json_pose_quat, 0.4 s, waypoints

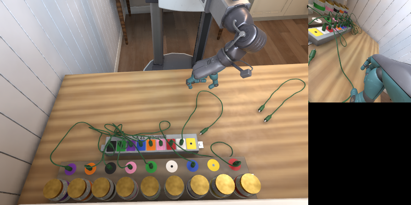R 596 84 59, 0 1 -100, 11 -99 -1, 36, tips 15 10 113, 15 85 114, 6 36 86, -9 31 78, -18 32 70. Base. Camera 1026 -17 582, -55 -11 -83, -12 99 -5
{"arm": {"position": [0.596, 0.084, 0.059], "rotation": [0.003, -0.999, -0.053, 0.001], "gripper": 0.036, "thumb": [0.015, 0.010, 0.113], "index": [0.015, 0.085, 0.114], "middle": [0.006, 0.036, 0.086], "ring": [-0.009, 0.031, 0.078], "little": [-0.018, 0.032, 0.070]}, "base": [0.000, 0.000, 0.000]}

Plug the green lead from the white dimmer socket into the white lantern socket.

{"arm": {"position": [0.599, 0.077, 0.061], "rotation": [0.002, -0.999, -0.053, 0.000], "ring": [-0.008, 0.032, 0.078], "little": [-0.018, 0.032, 0.071]}}
